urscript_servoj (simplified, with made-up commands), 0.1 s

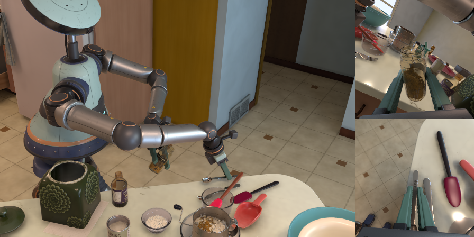R joints 94 36 -105 71 -89 54 15, 635 -213 32, 40 16 -90, 37 -93 0, 10. L joints 73 7 -100 96 -23 -16 -46, 392 -252 97, 23 -96 -15, -76 -27 59, 44. Torso joints 367. Camera 483 -1457 982, -3 86 -50, 100 5 4
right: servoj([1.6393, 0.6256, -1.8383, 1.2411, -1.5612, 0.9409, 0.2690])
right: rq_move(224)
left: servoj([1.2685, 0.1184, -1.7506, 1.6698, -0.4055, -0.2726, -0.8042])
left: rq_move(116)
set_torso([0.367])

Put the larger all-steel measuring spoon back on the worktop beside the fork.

right: servoj([1.6014, 0.4965, -1.8005, 1.0169, -1.5123, 0.9525, 0.1690])
right: rq_move(254)
left: servoj([1.2991, 0.0785, -1.7755, 1.5919, -0.4518, -0.2288, -0.8508])
left: rq_move(146)
